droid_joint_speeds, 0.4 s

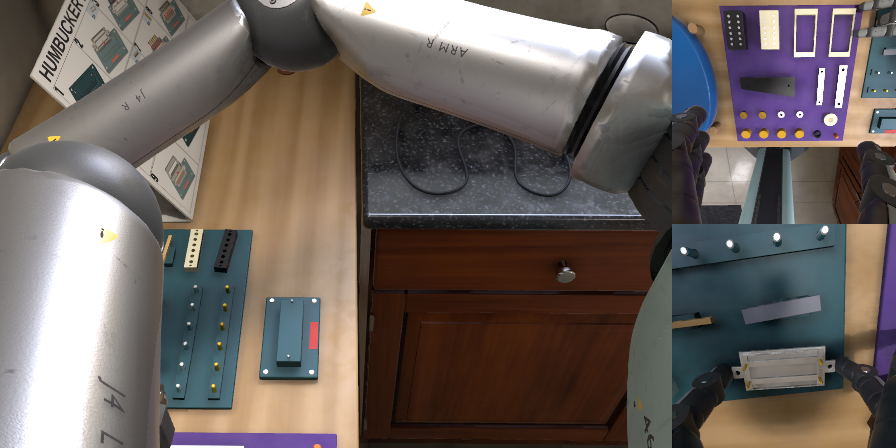R joints 96 27 -126 67 -61 18 41, 642 -268 17, 0 1 -100, -4 100 1, 89, tips 0 -55 145, 23 98 133, 0 52 147, -23 98 133. L joints 130 4 -116 98 -62 37 -86, 485 -27 256, 0 0 -100, 0 -100 0, 126, tips 0 76 145, 23 -74 147, 0 -74 147, -23 -74 147. Torso joints 719. Base. Camera 311 150 769, 7 -66 -75, -100 -10 0

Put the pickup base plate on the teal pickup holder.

[0.02, 0.01, 0.01, 0.01, -0.02, 0.01, 0.00, 0.42, 0.000, 0.003, -0.001, 0.000, -0.009, 0.007, 0.000, -0.005, -0.002, 0.000, -0.009, 0.007, 0.00, 0.00, 0.00, 0.00, 0.00, 0.00, 0.00, 0.00, 0.000, 0.000, 0.000, 0.000, 0.000, 0.000, 0.000, 0.000, 0.000, 0.000, 0.000, 0.000, 0.000, 0.000, 0.000, 0.000]
